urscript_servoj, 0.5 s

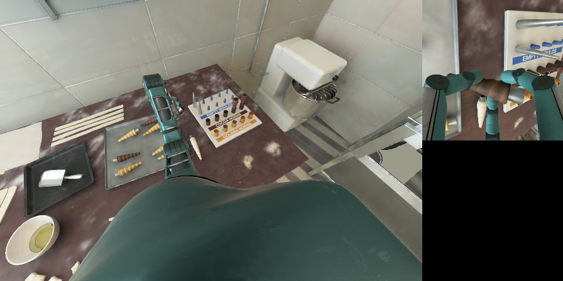R joints 6 44 82 10 -106 112, 617 -109 901, 5 -48 -88, -50 -77 39, 34, tips 0 -25 151, 20 12 151, -23 14 151. Torso joints 594. Base. Camera 89 -32 1472, 44 -24 -86, -48 -88 0
servoj([0.1102, 0.7640, 1.4367, 0.1787, -1.8427, 1.9518])
rq_move(196)
set_thumb([0.000, -0.025, 0.151])
set_index([0.020, 0.012, 0.151])
set_middle([-0.023, 0.014, 0.151])
set_torso([0.594])
set_base([0.000, 0.000, 0.0000])

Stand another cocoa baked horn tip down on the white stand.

servoj([0.1095, 0.7011, 1.4984, -0.1939, -1.8406, 1.7525])
rq_move(222)
set_thumb([0.000, -0.023, 0.150])
set_index([0.013, 0.012, 0.149])
set_middle([-0.013, 0.007, 0.147])
